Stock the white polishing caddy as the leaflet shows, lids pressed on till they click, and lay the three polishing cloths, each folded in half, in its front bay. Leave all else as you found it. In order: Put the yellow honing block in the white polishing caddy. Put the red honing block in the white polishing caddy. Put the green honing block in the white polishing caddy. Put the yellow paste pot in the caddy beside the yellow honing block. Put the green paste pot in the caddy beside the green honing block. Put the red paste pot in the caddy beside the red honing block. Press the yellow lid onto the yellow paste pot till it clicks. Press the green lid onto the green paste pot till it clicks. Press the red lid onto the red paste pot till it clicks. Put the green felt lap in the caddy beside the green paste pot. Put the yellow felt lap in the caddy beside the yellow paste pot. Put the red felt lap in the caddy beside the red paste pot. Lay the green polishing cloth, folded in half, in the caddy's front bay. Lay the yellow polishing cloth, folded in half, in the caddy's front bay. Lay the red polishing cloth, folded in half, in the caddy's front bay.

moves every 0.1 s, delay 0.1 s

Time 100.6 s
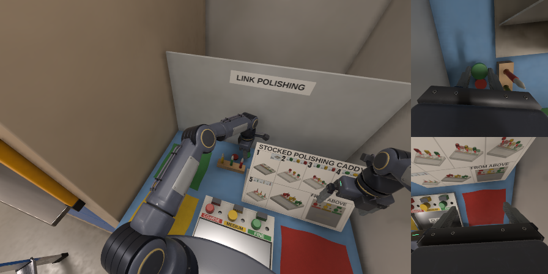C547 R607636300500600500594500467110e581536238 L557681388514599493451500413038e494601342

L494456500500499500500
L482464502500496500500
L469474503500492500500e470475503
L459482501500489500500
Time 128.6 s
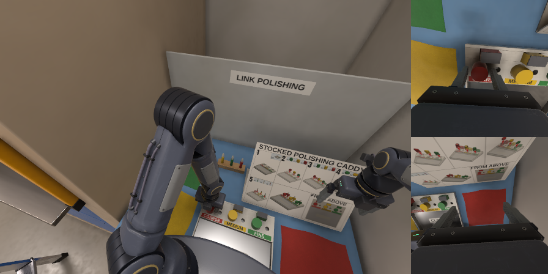C547 R607636300500600500594500467110e581536239 L504686318500600500594500467052e490550311

L499480499
L500473501500500500497
L505471510
L510476520
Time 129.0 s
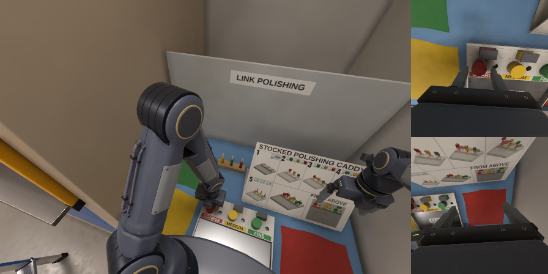C547 R607636300500600500594500467110e581536239 L505678318501600500594499467052e483545306

L515484529
L517490533
L518494535500500500493
L519494536501500500490
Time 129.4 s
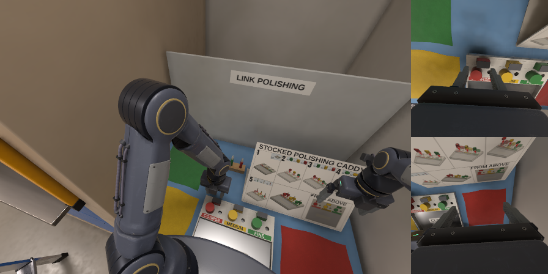C547 R607636300500600500594500467110e581536239 L511671329500600500594500467049e478544308

L519494536
L518494535500500500496
L518494535
L518494535500500500497
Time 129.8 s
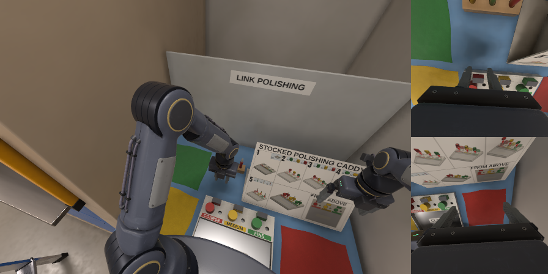C547 R607636300500600501594500467110e581536239 L519668344500600500594500467035e480549314

L519494536501500500500
L519494536
L517496535
L517498536
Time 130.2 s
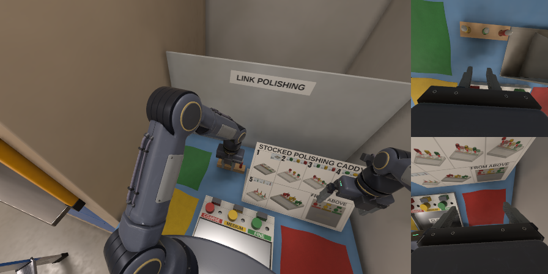C547 R607636300500600501594500467110e581536239 L526666357500600500594500467032e484555319

L516502535
L514507533500500500497
L510516523500500500497
L504522512
